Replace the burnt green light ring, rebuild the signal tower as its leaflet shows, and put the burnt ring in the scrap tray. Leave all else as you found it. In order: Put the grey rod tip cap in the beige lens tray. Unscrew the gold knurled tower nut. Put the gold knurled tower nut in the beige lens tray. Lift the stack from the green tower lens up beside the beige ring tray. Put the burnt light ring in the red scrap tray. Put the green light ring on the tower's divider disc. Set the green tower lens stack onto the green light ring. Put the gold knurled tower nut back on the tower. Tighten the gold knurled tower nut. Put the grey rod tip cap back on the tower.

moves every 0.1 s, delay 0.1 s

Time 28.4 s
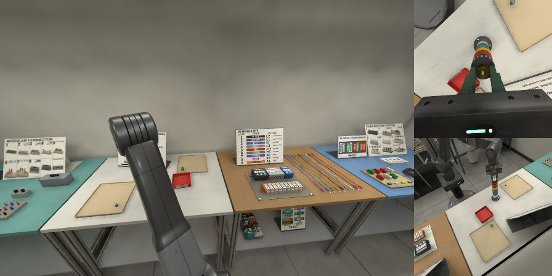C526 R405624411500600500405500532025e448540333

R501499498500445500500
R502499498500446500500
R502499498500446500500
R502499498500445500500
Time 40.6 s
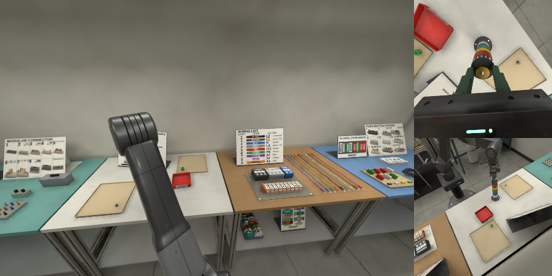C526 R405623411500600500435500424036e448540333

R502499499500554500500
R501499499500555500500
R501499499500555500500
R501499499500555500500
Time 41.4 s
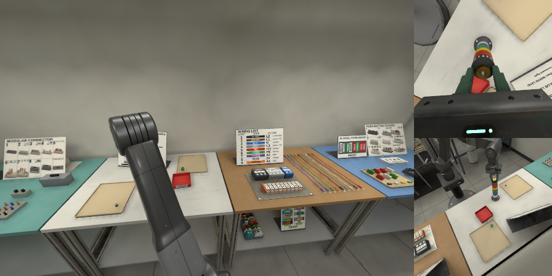C526 R405623411500600500430500572036e448540333

R501499499500555500500
R501499499500555500500
R501499499500555500500
R501499499500553500500
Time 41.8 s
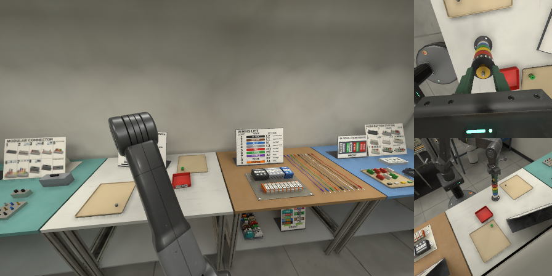C526 R405623411500600500507500600036e448540333

R501499499500545500500
R501499499500535500500
R501499499501520500500
R501499499501507500500
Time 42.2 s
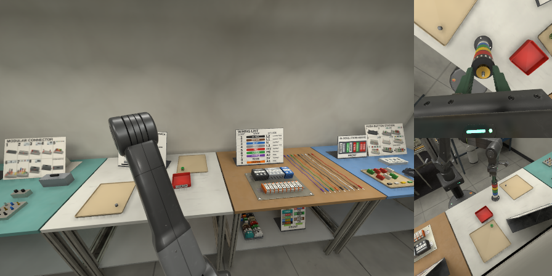C526 R405623411500600500563500577036e448540333

hold
R502499499500500500464
hold
hold
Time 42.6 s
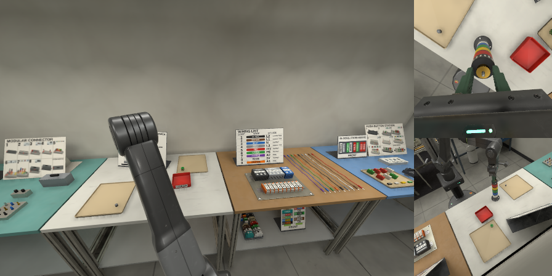C526 R405623411500600500565500576036e448540333

hold
R501499499500497501500
R501499499500486501500
R501499499500474500500
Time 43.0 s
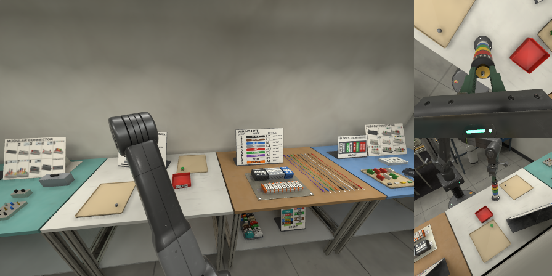C526 R405623411500600500562500578025e448540333

R501499499500462500500
R501499499500453500500
R501499499500449500500
R501499499500448500500
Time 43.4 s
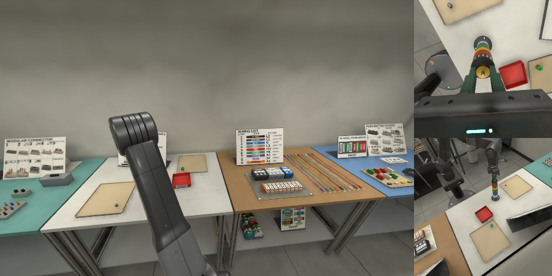C526 R405623411500600500515500599025e448540333

R501499499500448500500
R501499498500448500500
R501499498500448500500
R501499498500449500500
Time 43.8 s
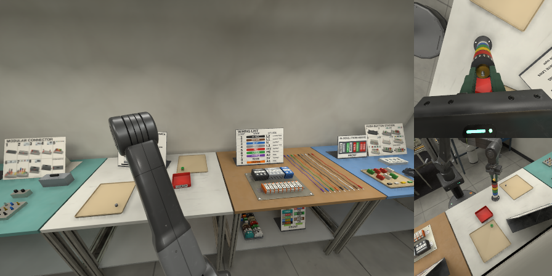C526 R405623411500600500433500574025e448540333

R501499498500449500500
R501499498500448500500
R501499498500448500500
R501499498500448500500
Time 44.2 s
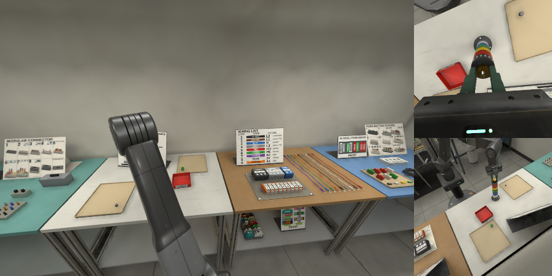C526 R405623411500600500400500505025e448540333

R502499498500449500500
R502499498500449500500
R502499498500448499500
R502498498500448499500
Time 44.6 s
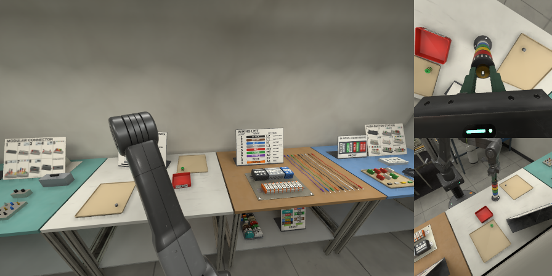C526 R405623411499600501426500433025e449540333

R502498498500449500500
R502498498500450500500
R502497498500457499500
R502497499500467499500
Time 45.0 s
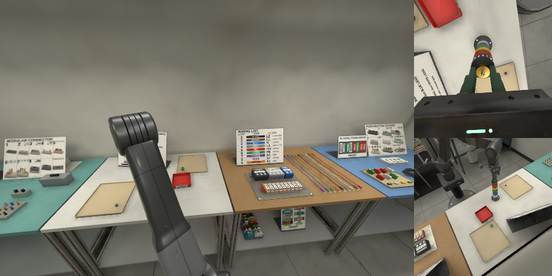C526 R405623411499600500493500400025e449540332

R502498499500482500500
R502499499500494500500
hold
hold
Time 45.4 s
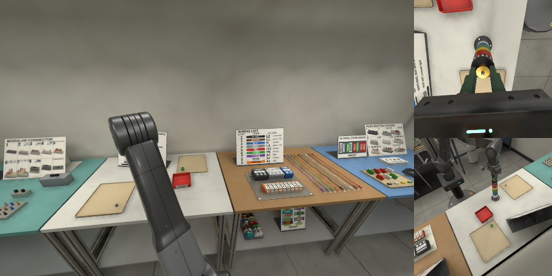C526 R405623411500600500516500401025e448540333

R502495499
R502491499
R502487499
R502485499
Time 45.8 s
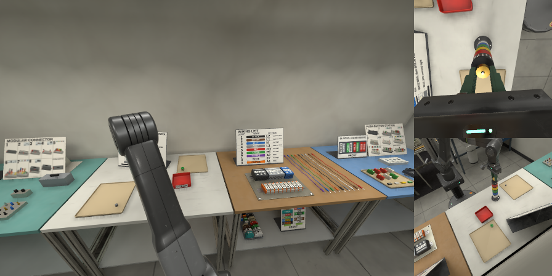C526 R405621411500600500516500401025e449539332

R502486499
R502489499
R501493499
hold
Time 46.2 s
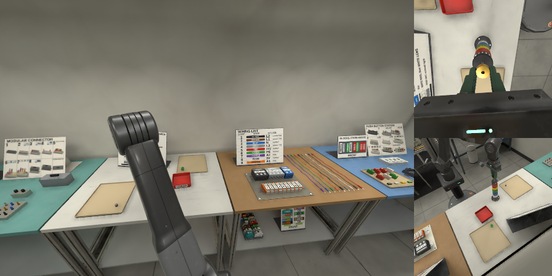C526 R405616411500600500516500401025e449539332

hold
hold
R495498499500503500500
R487497498500507500500
R477500497500511500500
